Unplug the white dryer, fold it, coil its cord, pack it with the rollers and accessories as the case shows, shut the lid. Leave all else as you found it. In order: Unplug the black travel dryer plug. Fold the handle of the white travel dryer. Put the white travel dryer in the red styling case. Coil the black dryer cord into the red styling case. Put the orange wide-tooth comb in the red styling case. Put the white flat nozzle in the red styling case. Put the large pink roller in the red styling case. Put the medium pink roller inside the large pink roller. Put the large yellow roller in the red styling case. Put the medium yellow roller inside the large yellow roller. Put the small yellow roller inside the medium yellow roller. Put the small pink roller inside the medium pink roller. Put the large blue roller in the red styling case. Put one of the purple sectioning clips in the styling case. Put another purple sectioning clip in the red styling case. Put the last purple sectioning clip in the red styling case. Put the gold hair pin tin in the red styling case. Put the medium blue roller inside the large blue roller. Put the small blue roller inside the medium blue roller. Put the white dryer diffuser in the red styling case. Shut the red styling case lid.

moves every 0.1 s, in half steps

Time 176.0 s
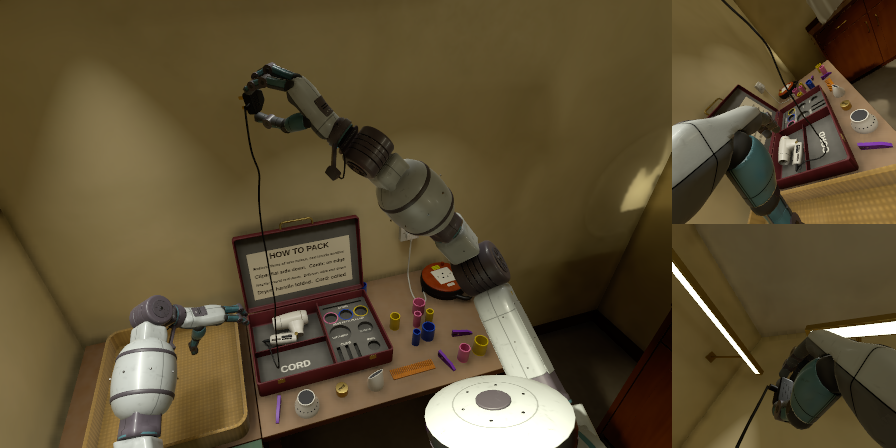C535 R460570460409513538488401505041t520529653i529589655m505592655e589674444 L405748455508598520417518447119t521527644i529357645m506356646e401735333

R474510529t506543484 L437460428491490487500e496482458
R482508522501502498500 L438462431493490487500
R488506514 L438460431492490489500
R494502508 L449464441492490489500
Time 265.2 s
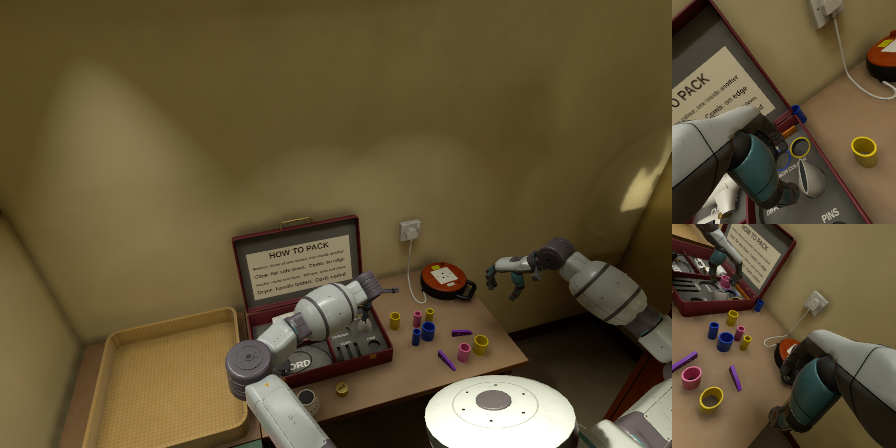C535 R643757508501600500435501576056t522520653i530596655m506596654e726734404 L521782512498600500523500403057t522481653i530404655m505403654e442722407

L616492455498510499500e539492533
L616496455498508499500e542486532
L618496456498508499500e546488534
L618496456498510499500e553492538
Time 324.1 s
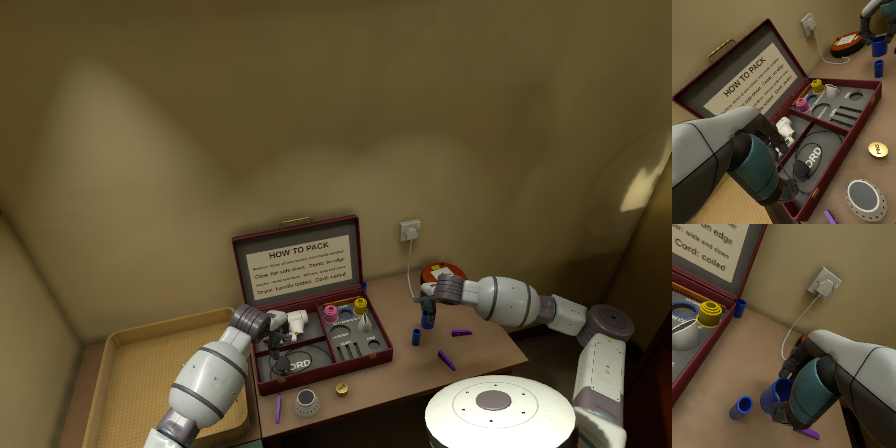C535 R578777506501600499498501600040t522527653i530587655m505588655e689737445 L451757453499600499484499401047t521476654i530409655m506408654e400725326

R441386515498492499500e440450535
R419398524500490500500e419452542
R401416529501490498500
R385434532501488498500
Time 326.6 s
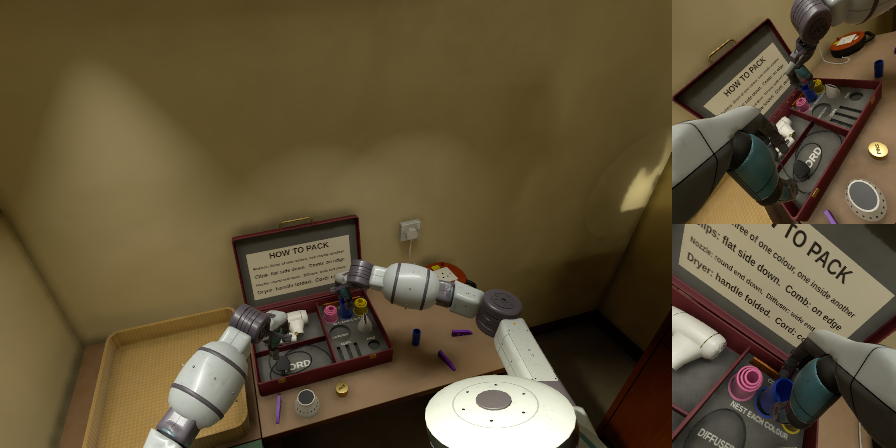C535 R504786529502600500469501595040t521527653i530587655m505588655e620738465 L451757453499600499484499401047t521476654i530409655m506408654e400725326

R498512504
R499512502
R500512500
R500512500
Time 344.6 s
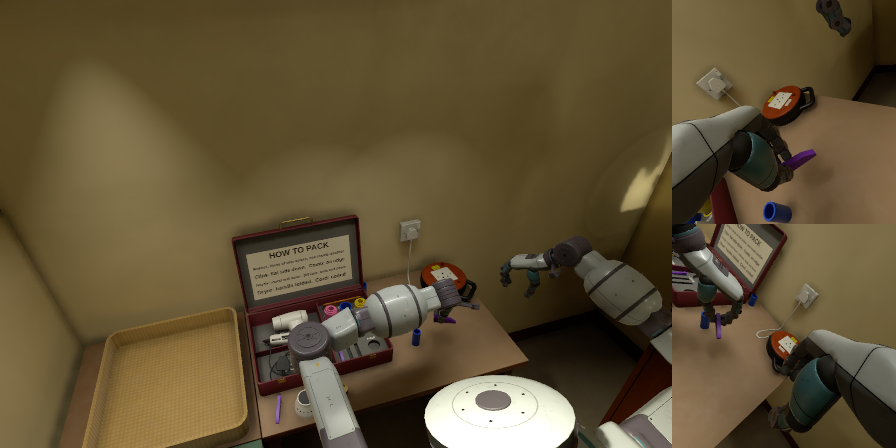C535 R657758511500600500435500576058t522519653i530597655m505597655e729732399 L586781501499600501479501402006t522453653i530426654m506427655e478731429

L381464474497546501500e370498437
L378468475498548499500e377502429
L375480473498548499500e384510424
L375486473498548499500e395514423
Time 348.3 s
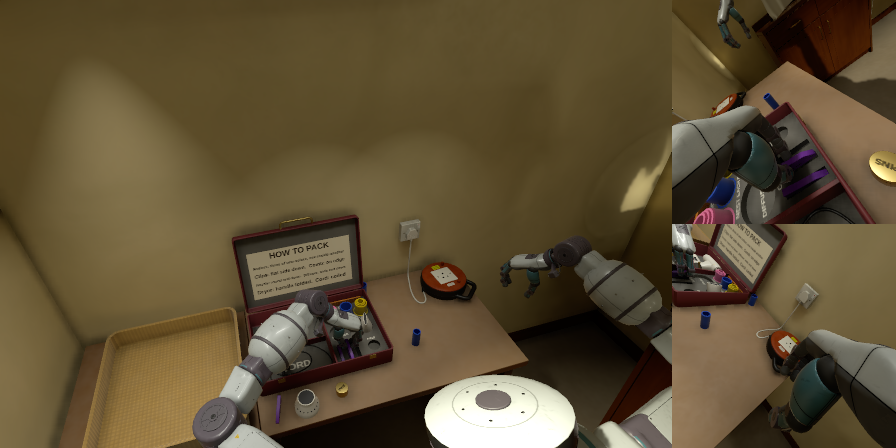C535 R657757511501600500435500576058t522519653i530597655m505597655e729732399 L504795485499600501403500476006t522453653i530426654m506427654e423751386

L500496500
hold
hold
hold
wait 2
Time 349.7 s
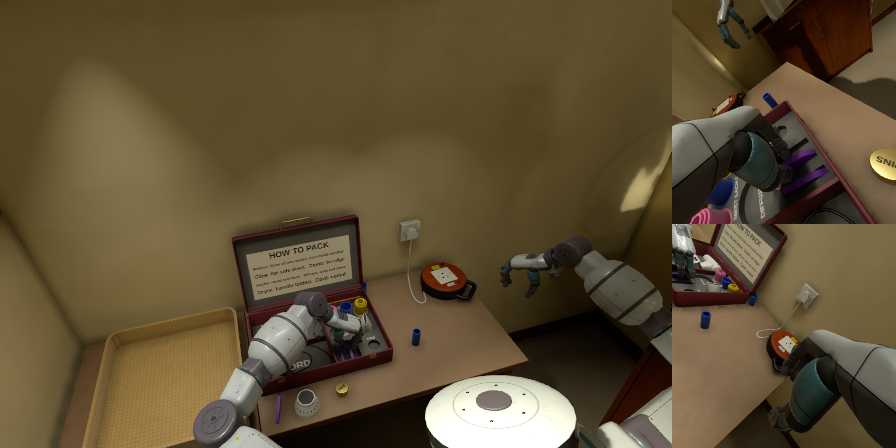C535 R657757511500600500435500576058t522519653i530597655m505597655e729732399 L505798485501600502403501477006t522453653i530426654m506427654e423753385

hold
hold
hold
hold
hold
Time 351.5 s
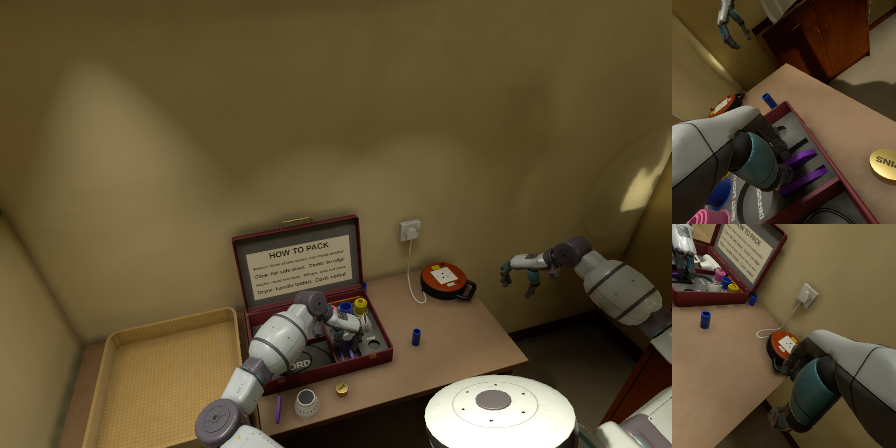C535 R657757511501600500435500576058t522519653i530597655m505597655e729732399 L505798485502600500403501478006t522454653i530426654m506428654e424753386

L500510500
hold
hold
hold
Lt501495498i500503499m500502499
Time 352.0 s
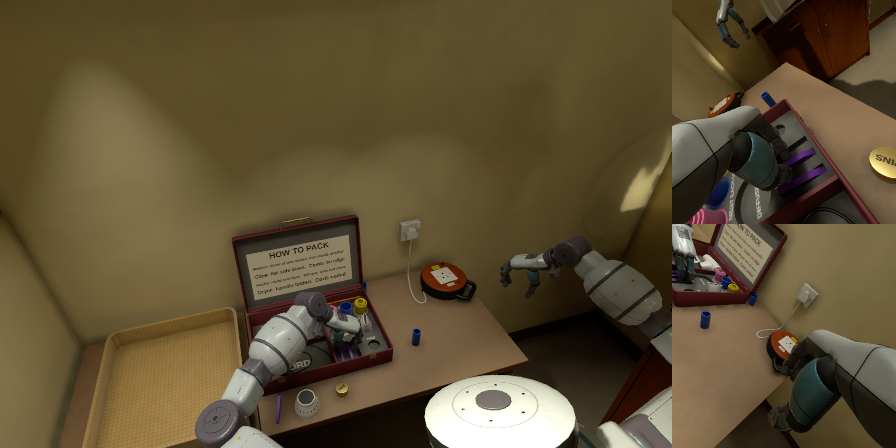C535 R657757511501600500435500576058t522519653i530597655m505597655e729732399 L505800485502600500403501478006t522454654i530426654m506428654e424754386

Lt500501500i500501500m500501500
Li500499500m500499500
hold
Lt500501500i500499500m500498500
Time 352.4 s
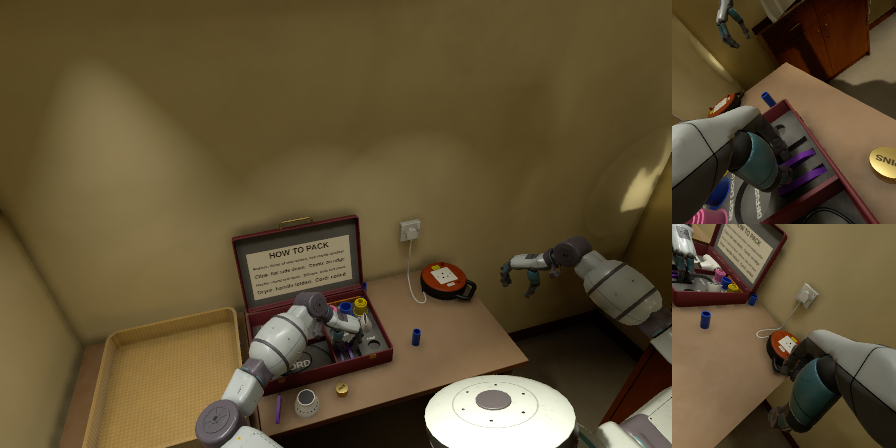C535 R657758511501600500435500576058t522519653i530597655m505597655e729732399 L505800485502600500403501478009t522456654i530425654m506427654e424754386

Li500498500m500498500
Lt500504500i500496500m500496500
hold
Lt500505500i500498500m500499500
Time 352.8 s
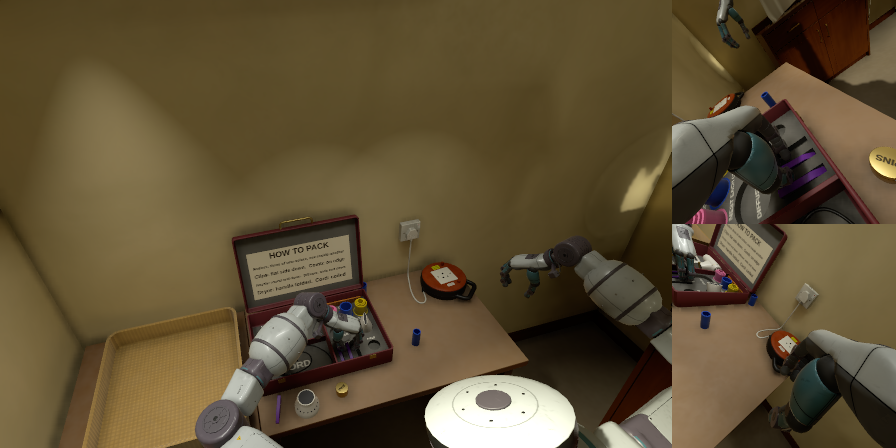C535 R657758511501600500435500576058t522519653i530597655m505597655e729732399 L505800485502600500403501478015t522458654i530422654m506423654e424754386

Li500501500
L498488499t500504500i500502500
L496464498t500504500i500503500
L476448486500502500500i500502500e487474489
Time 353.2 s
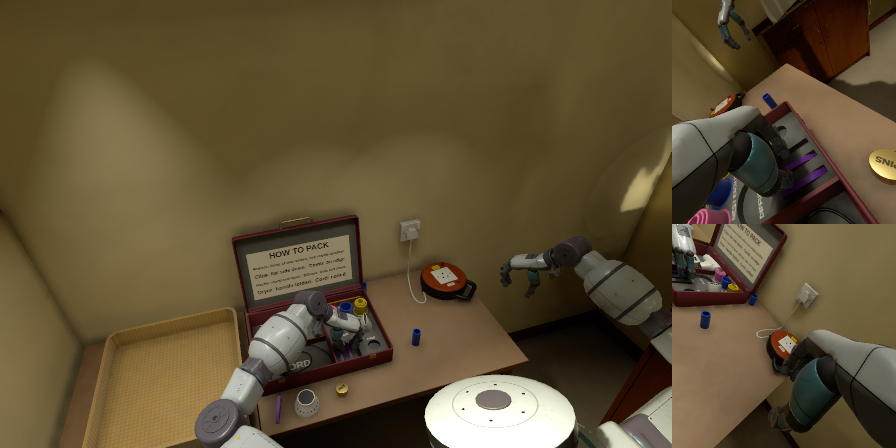C535 R657758511501600500435500576058t522519653i530597655m505597655e729732399 L504796485502600500403501477018t522461653i530423654m506424654e424753386

L447448462499506502500t499500500i500501500e471470463
L419456444499508502500t500499500e460476442
L403466434500510500500e457486429
L396474430498512499500t500499500i500499500e458488423
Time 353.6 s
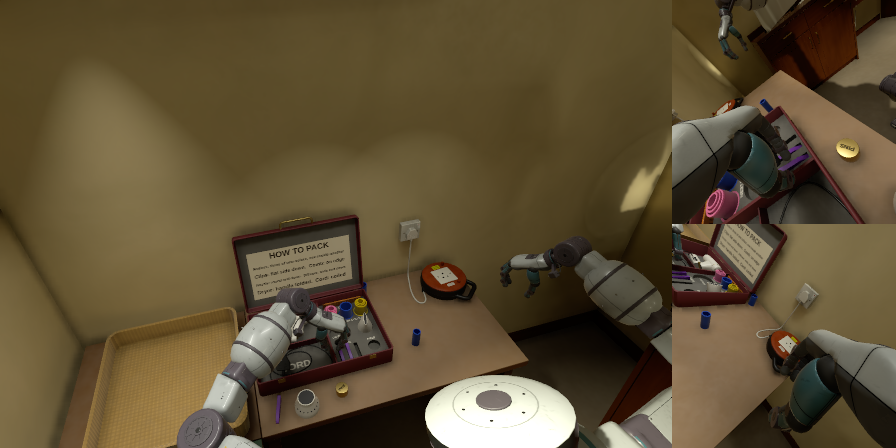C535 R657758511500600500435500576058t522519653i530597655m505597655e729732399 L489787475501600500402501483017t522461653i530424654m506424654e416748375

L395480429497512501500e461484422
L395486429499512502500e465486422
L395488427499512502500e470490422
L397494428497512501500e474490427
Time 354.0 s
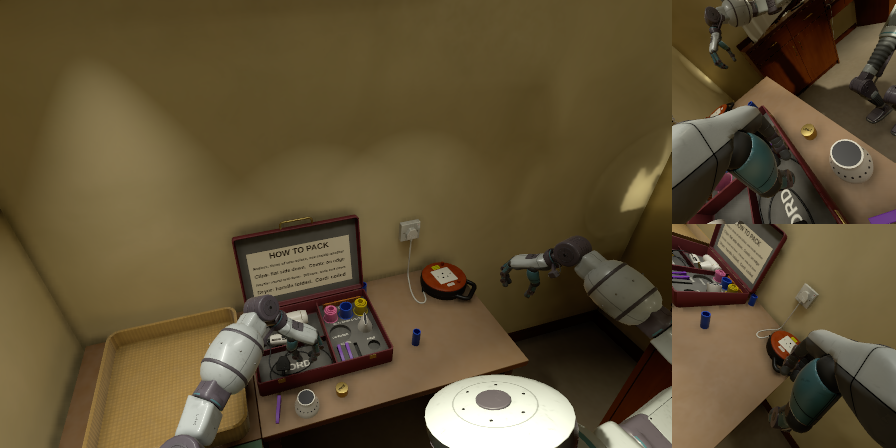C535 R657757511500600500435500576058t522519653i530597655m505597655e729732399 L466783460500600501400500491017t522461653i530423654m506424654e408745357

L402502433497512501500e479492434
L418510445497510501500e485494445
L439518461499506502500
L463518475499504502500
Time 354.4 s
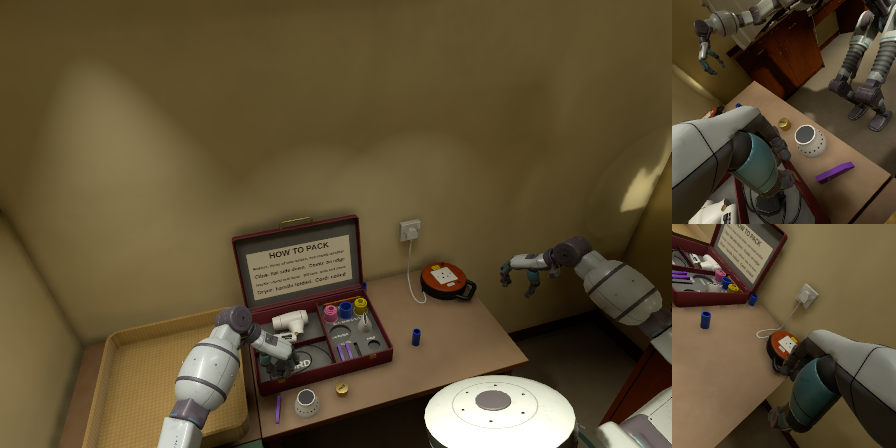C535 R657757511500600500435500576058t522519653i530597655m505597655e729732399 L448785448500600500400500498017t522461653i530423654m506424654e404744345

L483508489
hold
hold
hold
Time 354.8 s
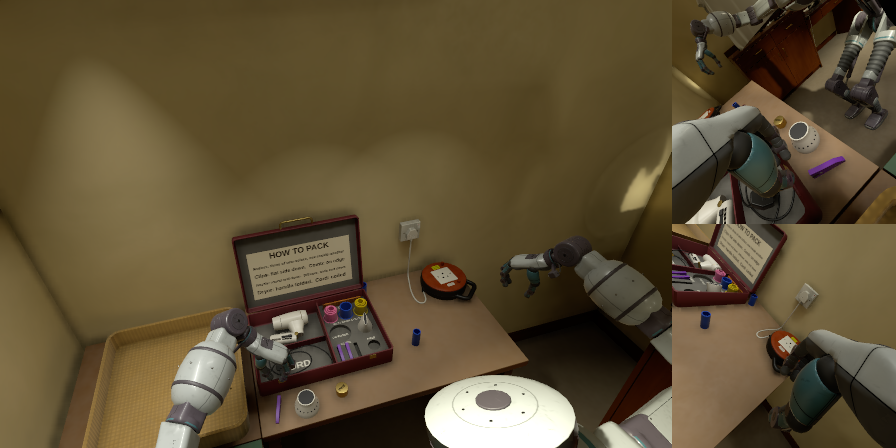C535 R657758511501600500435500576058t522519653i530597655m505597655e729732399 L446786447500600500400500499017t522461653i530423654m506424654e403744343

L502520474498502499500t500502500i500498500m500497500
L504544453
L503570450499502502500m500498500
L503584463
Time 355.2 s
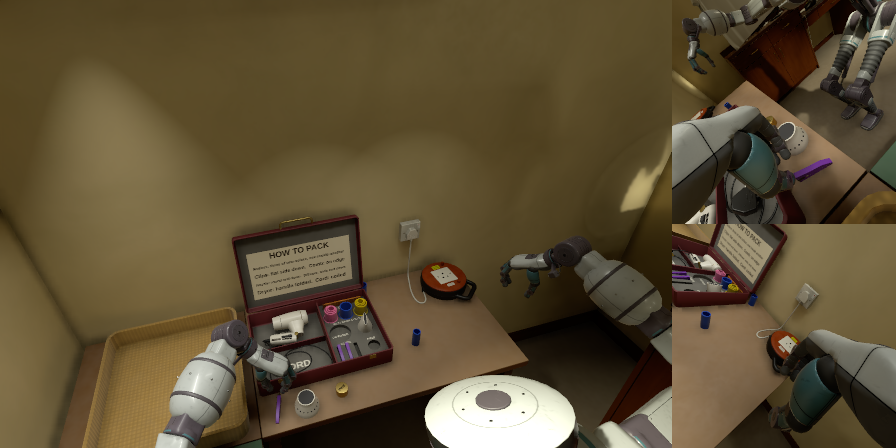C535 R657757511500600500435500576058t522519653i530597655m505597655e729732399 L446794440499600499400499500021t522463653i530421654m506421654e402746336

L501578480500502500500e499512479
L502556492
L501528498
hold
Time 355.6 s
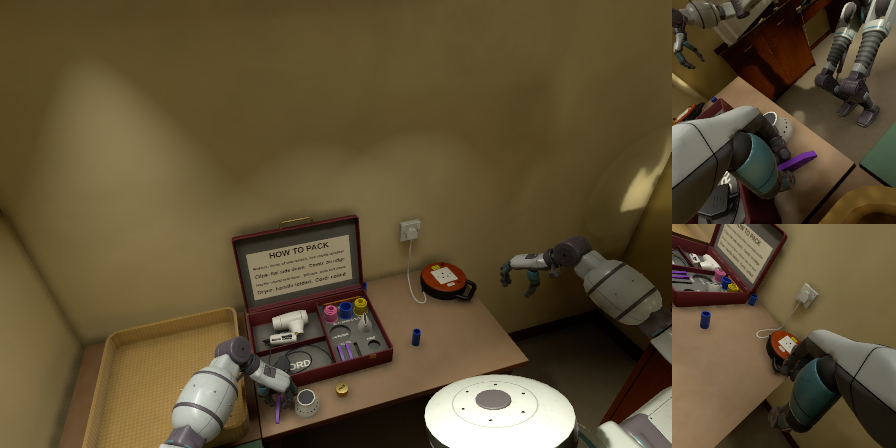C535 R657758512501600500435500576058t522519653i530597655m505597655e729732399 L447806437499600499400499501021t522463653i530421654m506421654e402748334

hold
hold
Lt500497500i500501500m500502500
Lt500494500i500505500m500505500
hold
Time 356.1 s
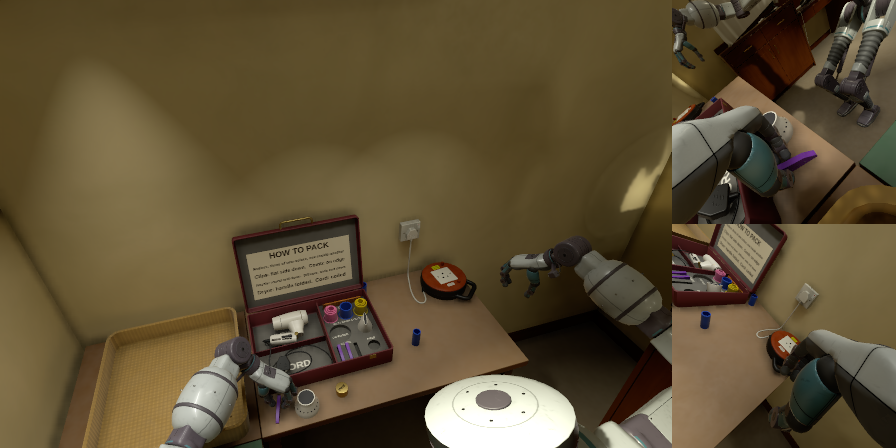C535 R657758511501600500435500576058t522519653i530597655m505597655e729732399 L447807437499600499400499501015t522459653i530424655m506424654e402748334

Lt500495500i500505500m500505500
Lt500495500i500505500m500505500
Lt500495500i500505500m500505500
Lt500499500i500501500m500501500
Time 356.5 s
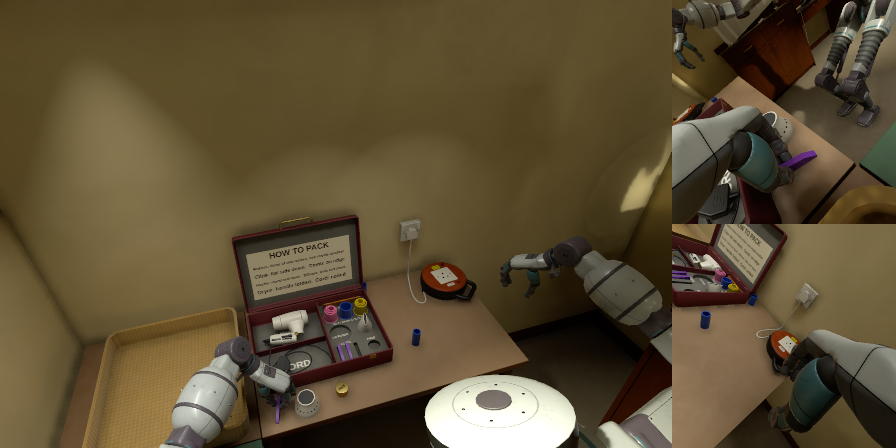C535 R657757511501600500435500576058t522519653i530597655m505597655e729732399 L447806437499600499400499501008t522456654i530428655m506428655e402748334

Lt500495498i500502499m500501499
Lt500491496i500504497m500502498
Lt501488496i500507497m500503498
L500496500t501490497
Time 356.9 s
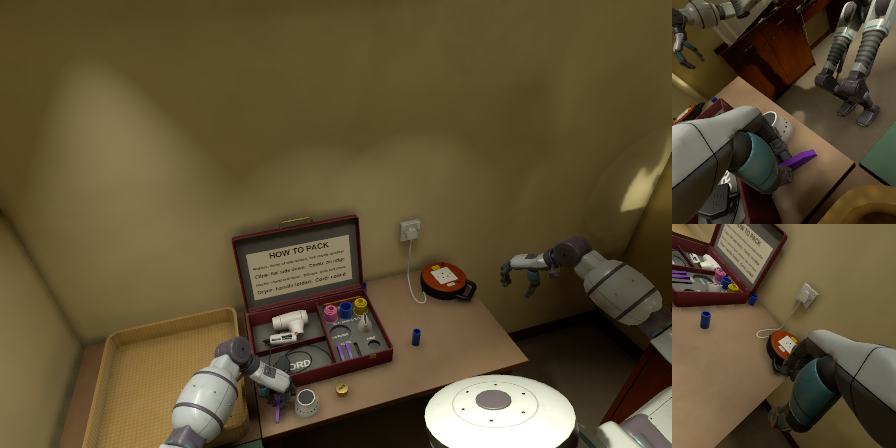C535 R657758511501600500435500576058t522519653i530597655m505597655e729732399 L447807437499600499400499501006t522455653i530428654m506428654e402748334

L500472500
L504444502
L512414508500498500500
L522396518e500474522
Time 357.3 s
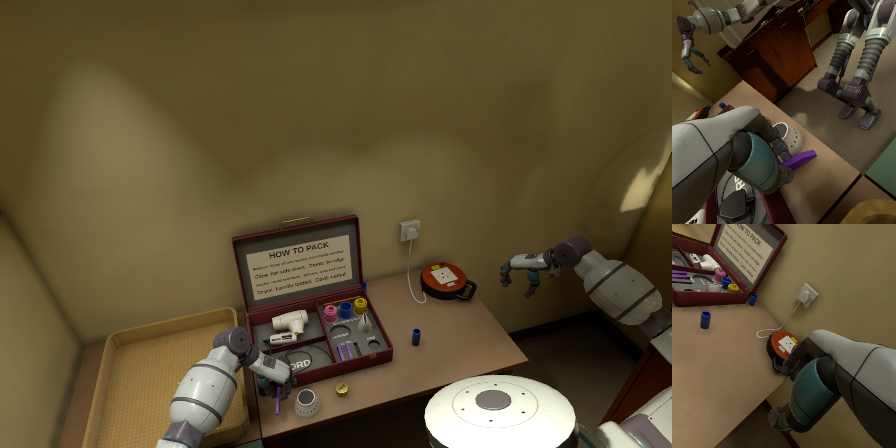C535 R657757511501600500435500576058t522519653i530597655m505597655e729732399 L448793438499600500400499500006t522455653i530428654m506428654e402746334

L539390533498496499500e504474542
L557396547498492499500e508476560
L574410557500490500500e514484574
L583422566500490500500e519484583
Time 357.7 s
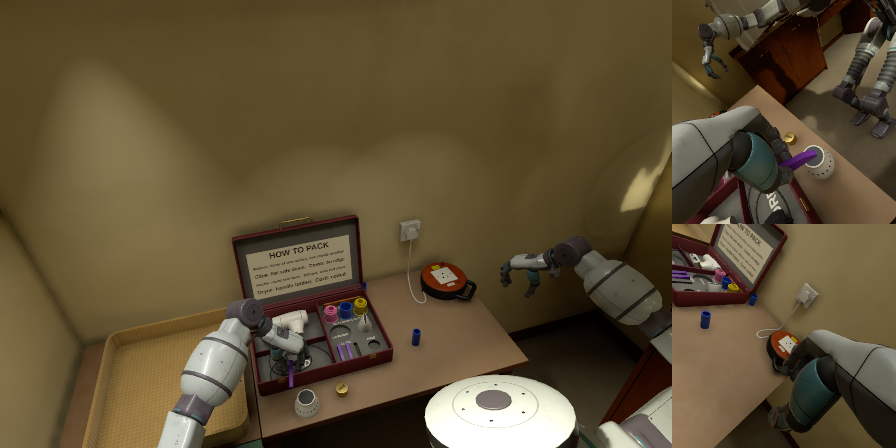C535 R657757511501600500435500576058t522519653i530597655m505597655e729732399 L462772448499600499400499495006t522455653i530428654m506428654e404741346

L593440573500488500500e524484590
L597456578500488500500e529484593
L600474581501488498500e536492594
L602490582503488499500e541500592
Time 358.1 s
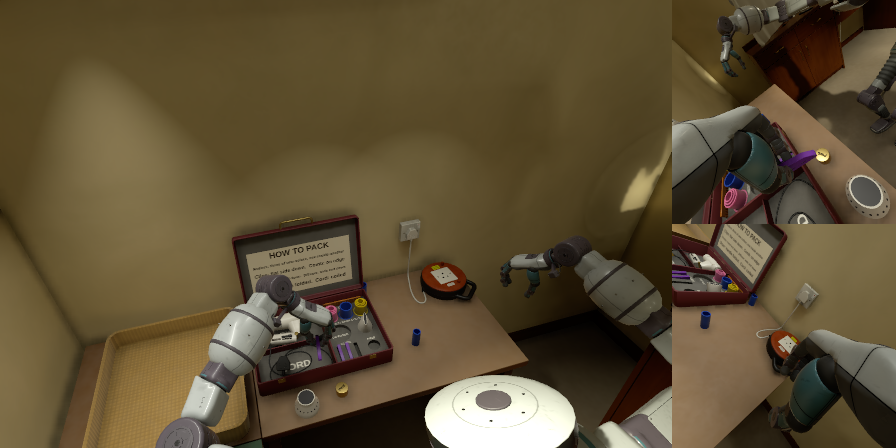C535 R657757511501600500435500576058t522519653i530597655m505597655e729732399 L483763465499600498401499486006t522455653i530428654m506428654e411738367

L603512581503486499500e541502583
L601530580503486499500e545508581
L592556575503488499500e546520574
L580578567503490499500e540530558
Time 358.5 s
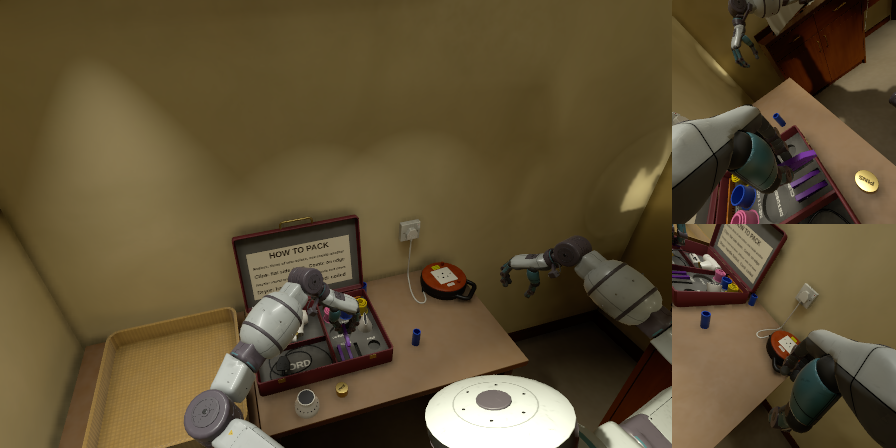C535 R657757511501600500435500576058t522519653i530597655m505597655e729732399 L502769479499600498403499478006t522455653i530428654m506428654e421739385

L562596551503492499500e531540540
L543602535503494499500e523546525
L522594518e512544508
L507576508e504536497
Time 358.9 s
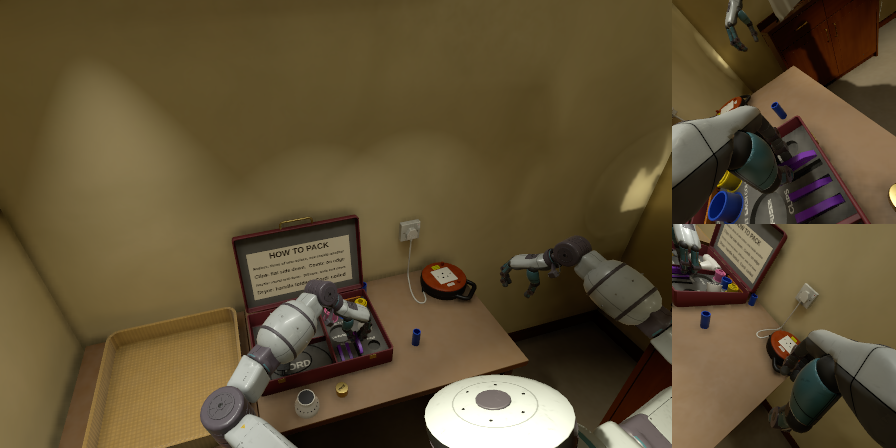C535 R657758512501600500435500576058t522519653i530597655m505597655e729732399 L512790487499600498404499473006t522455653i530428654m506428654e427748391

L502544501
L500516500
hold
hold
L498502499
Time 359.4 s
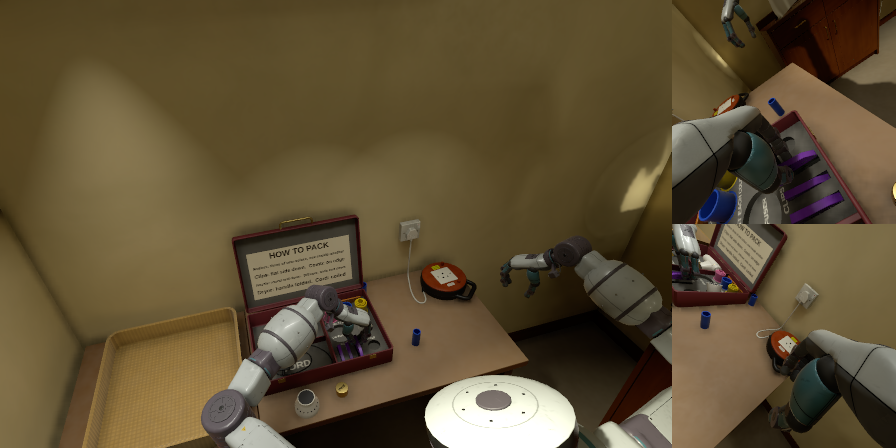C535 R657757511501600500435500576058t522519653i530597655m505597655e729732399 L513794487500600499404499473006t522455653i530428654m506428654e427750391

L498506499502498501500
L500510500503498504500
L500512500503498504500
L502510501504498502500
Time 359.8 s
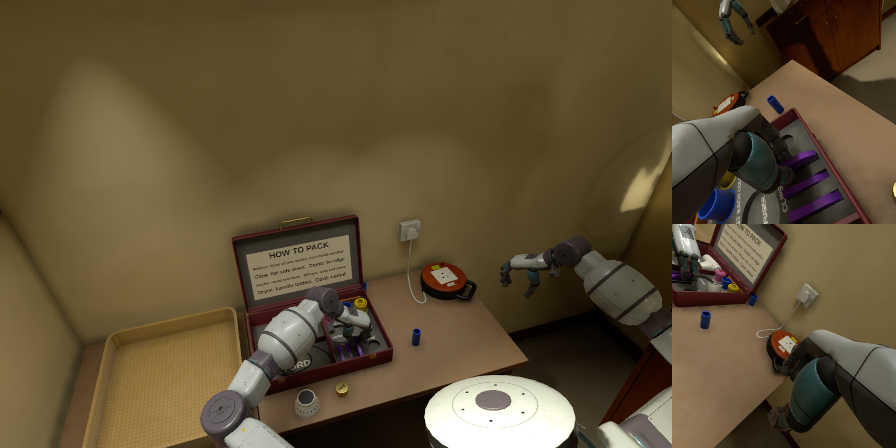C535 R657757511501600500435500576058t522519653i530597655m505597655e729732399 L512796487498600500404498472006t522455653i530428654m506428654e427751390

L500512500
L500512500502500501500
L498512499
L500512500
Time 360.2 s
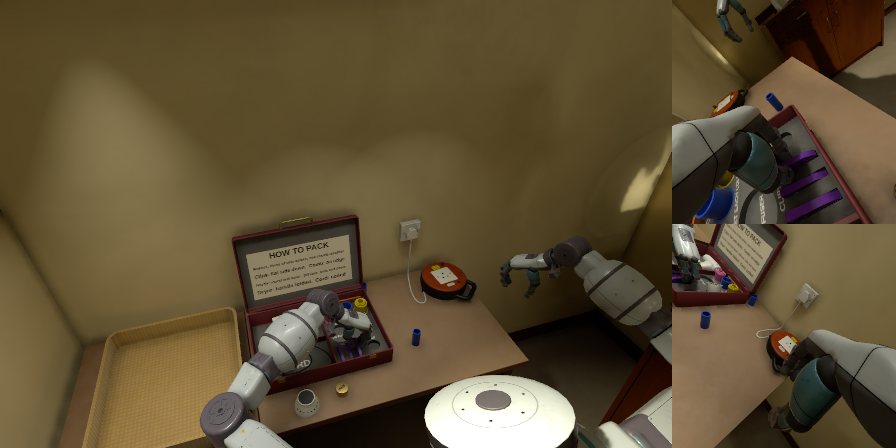C535 R657757511501600500435500576058t522519653i530597655m505597655e729732399 L512798487497600502404498472006t522455653i530428654m506428654e426752390

L500510500m501504498
L500500500
hold
hold
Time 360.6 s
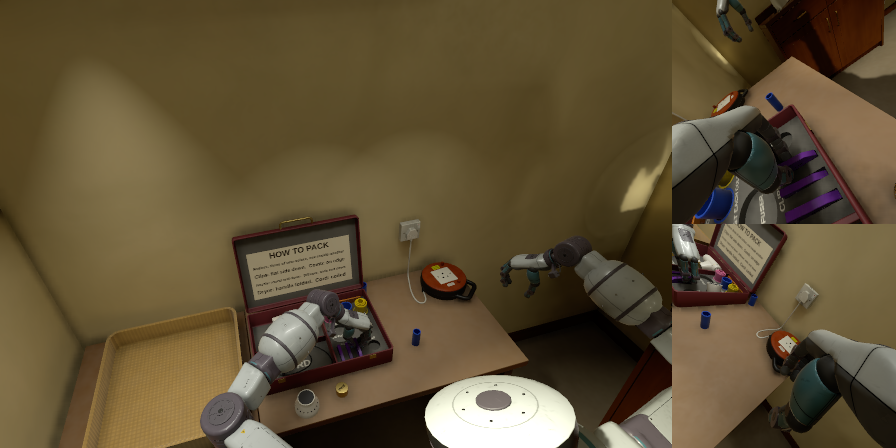C535 R657758511501600500435500576058t522519653i530597655m505597655e729732399 L512798487497600502404498472006t522455653i530428654m506428654e426752390

hold
hold
hold
L500492500
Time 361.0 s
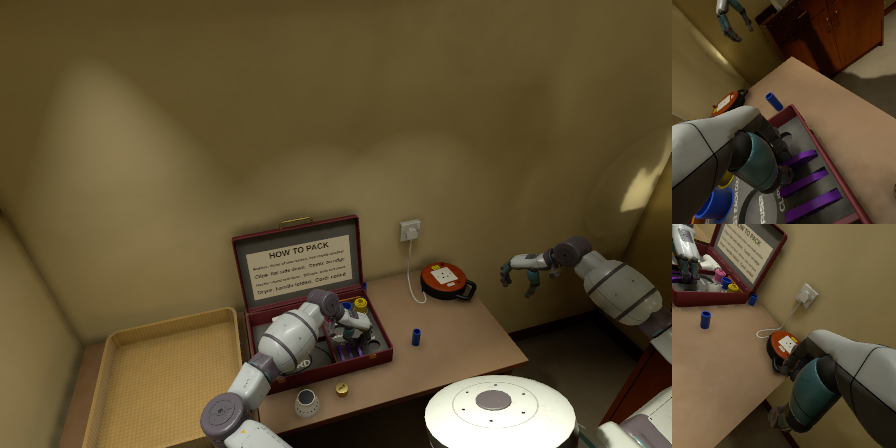C535 R657757511501600500435500576058t522519653i530597655m505597655e729732399 L512798487497600502404498472006t522455653i530428654m506428654e426752390

L500484500
L500486500
hold
hold
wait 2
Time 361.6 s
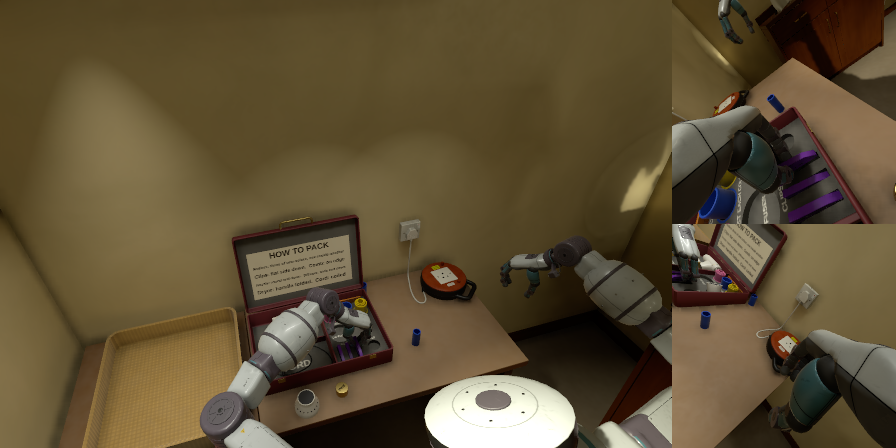C535 R657758511501600500435500576058t522519653i530597655m505597655e729732399 L512796487497600502404498472006t522455653i530428654m506428654e426751390

L500502496502502496500
L500506496502504496500
L499510497
L500510500
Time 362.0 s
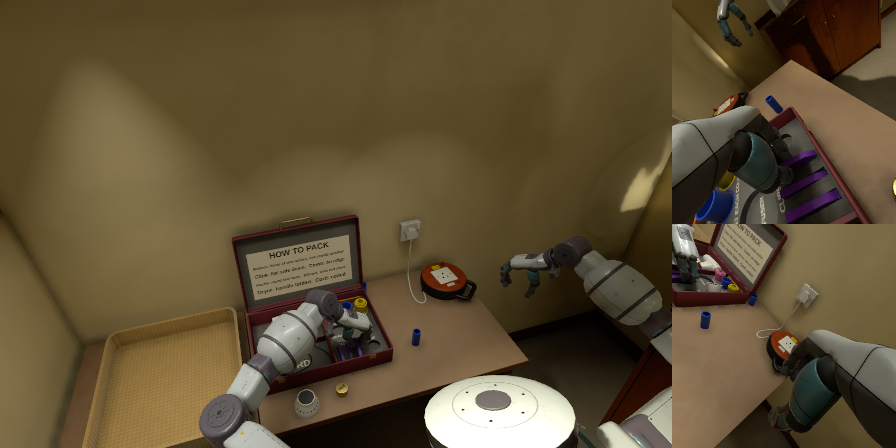C535 R657757511501600500435500576058t522519653i530597655m505597655e729732399 L512797487499600503404500473006t522455653i530428654m506428654e426753389

L500512500
L500512500
L500500500
hold
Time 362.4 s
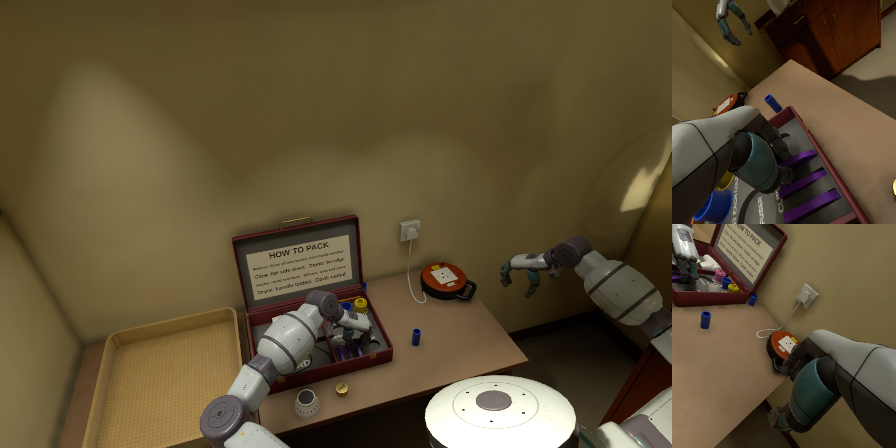C535 R657757511501600500435500576058t522519653i530597655m505597655e729732399 L513798487499600503404500473006t522455653i530428654m506428654e426753389

hold
hold
hold
hold
L500492500
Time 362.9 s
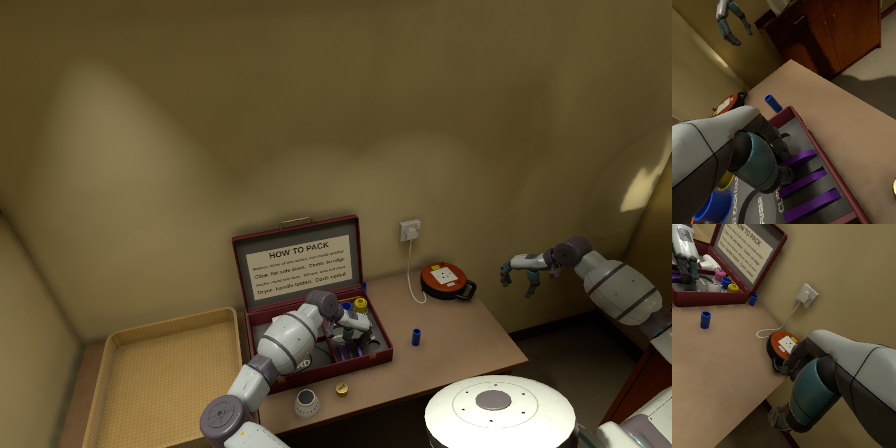C535 R657757511501600500435500576058t522519653i530597655m505597655e729732399 L512798487499600503404500473006t522455653i530428654m506428654e426753389

L500484500
L500486500
hold
hold
hold
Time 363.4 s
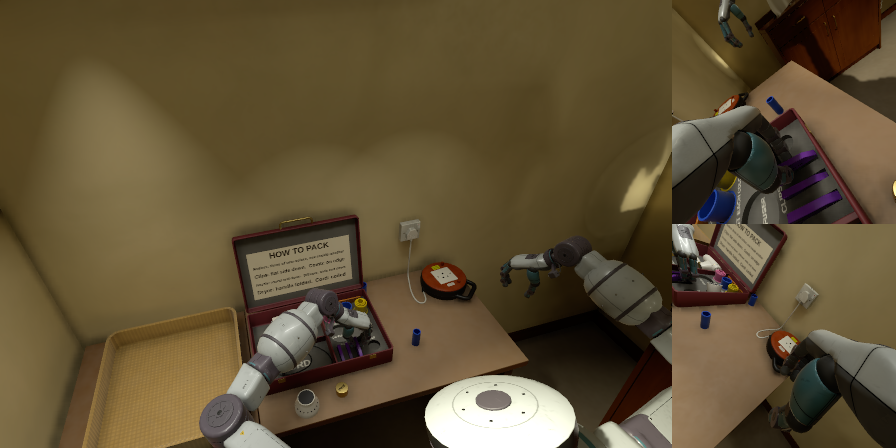C535 R657757511501600500435500576058t522519653i530597655m505597655e729732399 L513796487499600503404500473006t522455653i530428654m506428654e426753389

L501502503498500499500
L501506507493500501500
L501508507490502502500
L502510505
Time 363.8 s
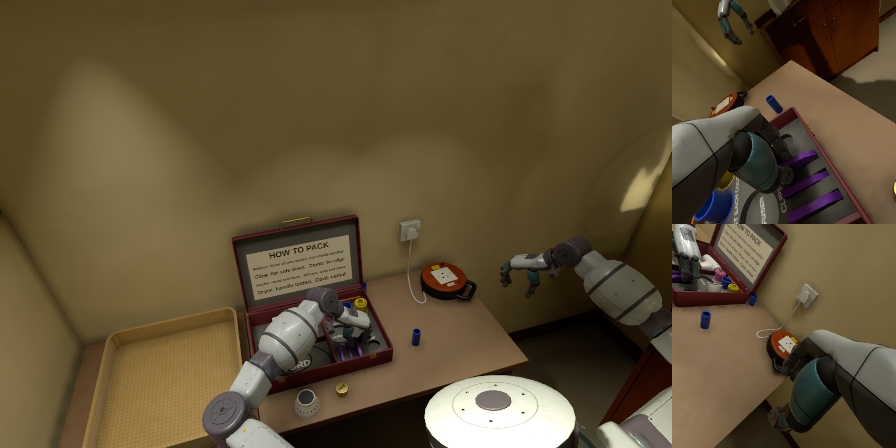C535 R657757511501600500435500576058t522519653i530597655m505597655e729732399 L513797488499600499403498474006t522455653i530428654m506428654e428753391

L499512502
L498512499
L498510499
L500510500
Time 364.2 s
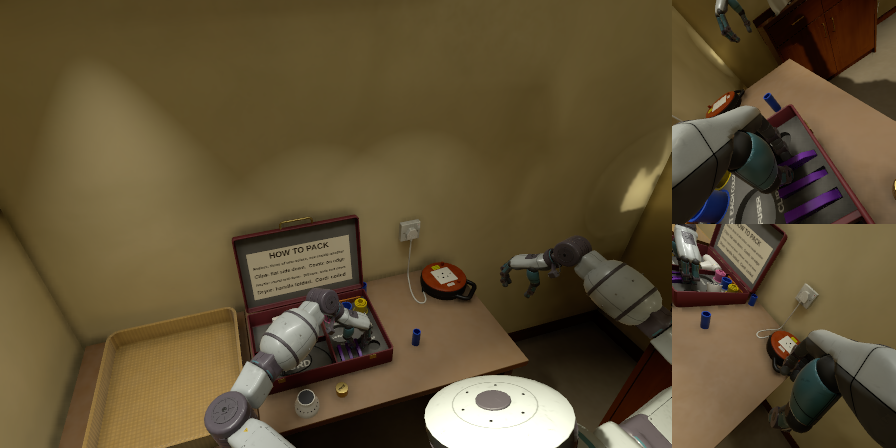C535 R657757511501600500435500576058t522519653i530597655m505597655e729732399 L513799488498600498403498474006t522455653i530428654m506428654e428754392

hold
hold
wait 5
Lt502490497
Lt501493498i500504499m500503499
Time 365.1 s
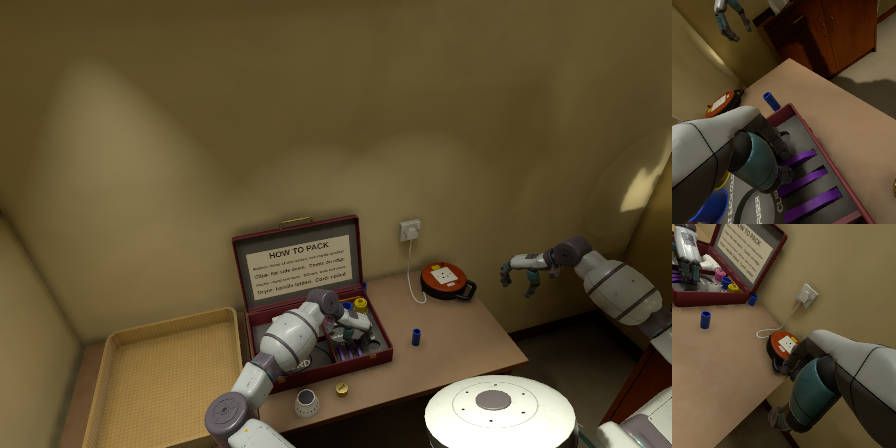C535 R657757511501600500435500576058t522519653i530597655m505597655e729732399 L513800488498600498403498474006t522455653i530428654m506428654e428754392

Lt500498500i500501500m500501500
Lt500501500i500499500m500499500
hold
Lt500501500i500499500m500499500
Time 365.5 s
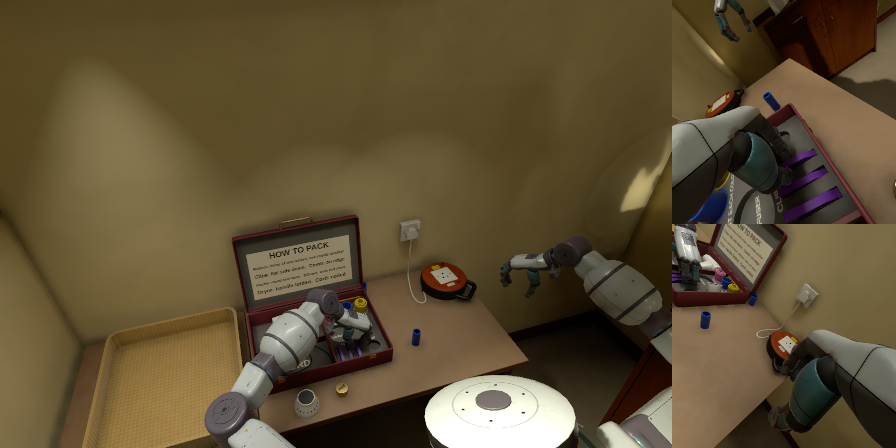C535 R657757511501600500435500576058t522519653i530597655m505597655e729732399 L513800488498600498403498474009t522457653i530427654m506427654e428754392

Li500499500m500499500
Lt500503500i500497500m500497500
Li500496500
hold
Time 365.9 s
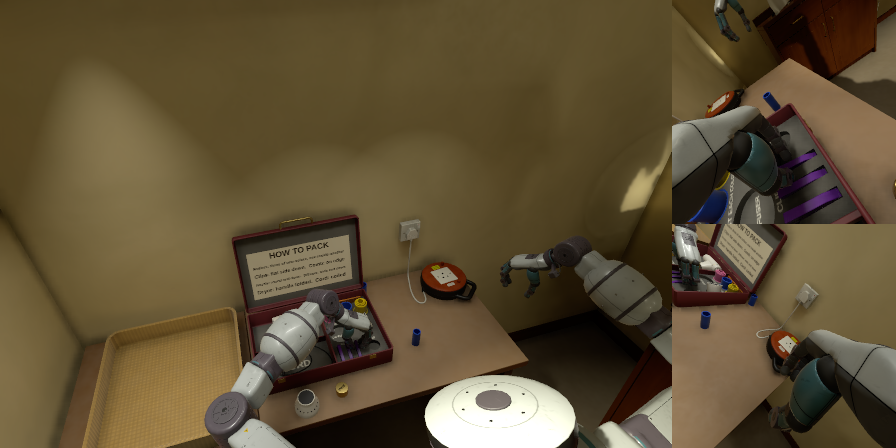C535 R657757511501600500435500576058t522519653i530597655m505597655e729732399 L513800488498600498403498474014t522459653i530424654m506424654e428754392

Lt500502500
L500494500
L500472500
L496450491500498500500i500501500
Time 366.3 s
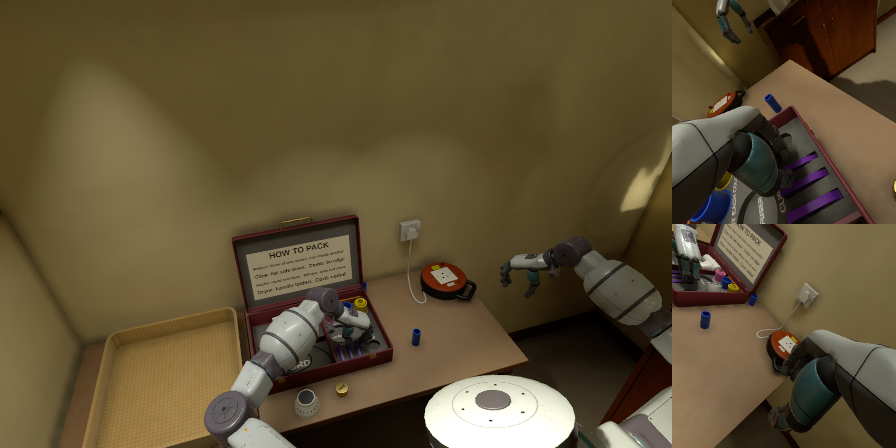C535 R657758512501600500435500576058t522519653i530597655m505597655e729732399 L513796488498600498403498474016t522460653i530423654m506424654e428753392

L481440462500490500500
L467446428501484498500
L456458404501480498500e433476402
L452470395501478498500e433476388
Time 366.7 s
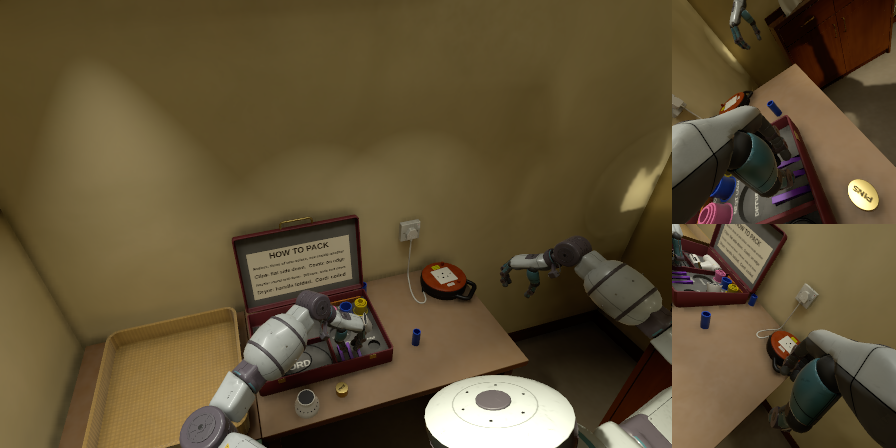C535 R656757511500600500435500576058t522519653i530597655m505597655e729732399 L505786472499600499407498462016t522460653i530424654m506424654e418748379

L453482398501478498500m500499500e440482383
L458494410499480497500i500499500e452488391
L468510430499484497500
L479518453498490499500
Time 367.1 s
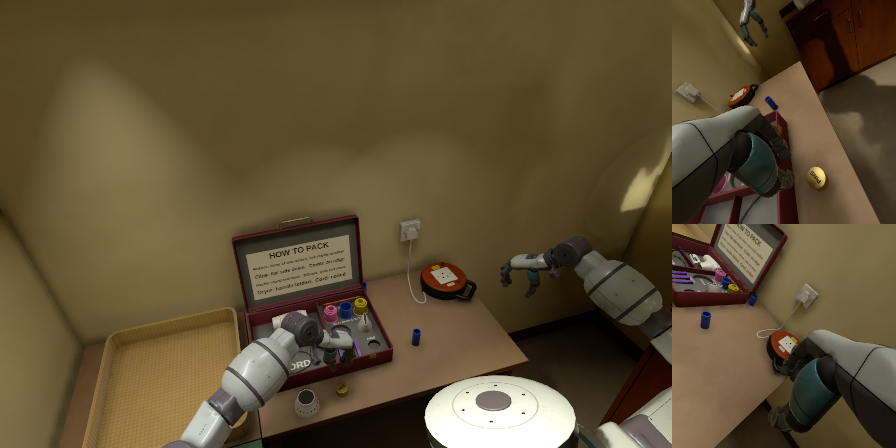C535 R657757511500600500435500576058t522519653i530597655m505597655e729732399 L496785455500600500413500450017t522460653i530423654m506423654e407745356

L489512477498494499500
hold
hold
L502500501t500502500i500499500m500499500
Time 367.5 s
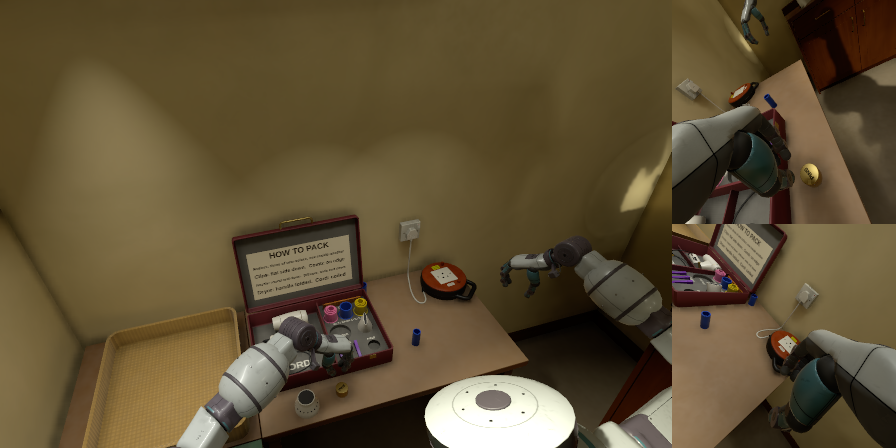C535 R657758511500600500435500576058t522519653i530597655m505597655e729732399 L496786453500600500414500448017t522460653i530423654m506423654e406746352

L503502499t500505500i500496500m500496500
L502504496t500508500i500492500m500492500
L502506496t500511500i500490500m500490500
L504506497t500512500i500489500m500489500
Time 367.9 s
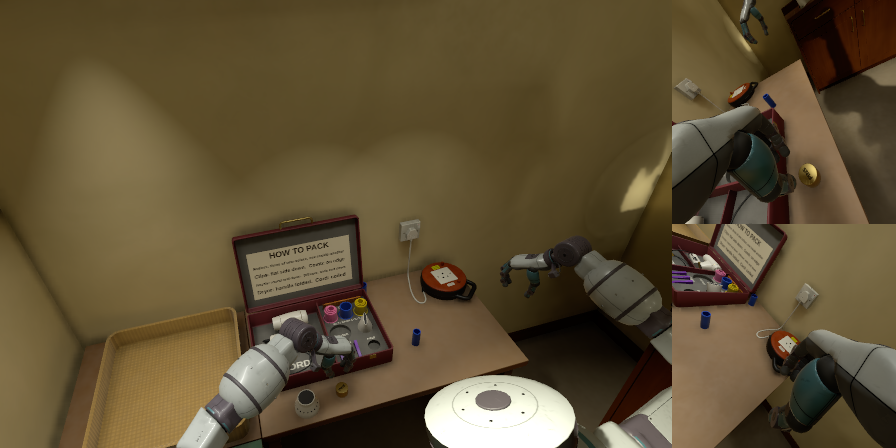C535 R657757511501600500435500576058t522519653i530597655m505597655e729732399 L496787452500600499414500448035t522469653i530414654m506414654e406746352

L504504496t500512500i500489500m500489500
L504504496t500510500i500490500m500490500
L502506496
L502506496500502500500
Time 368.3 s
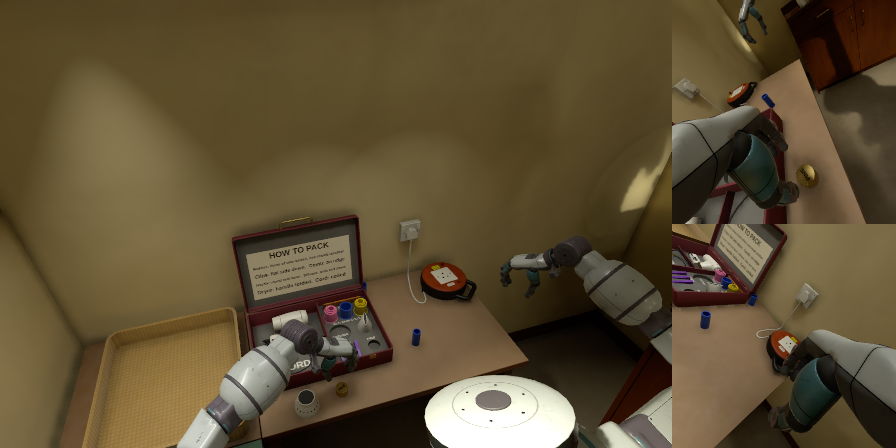C535 R657757511501600500435500576058t522519653i530597655m505597655e729732399 L497788451500600499414500448056t521480653i530404654m506404654e406746352

L502508496
L506526492
L508548488
L508564488
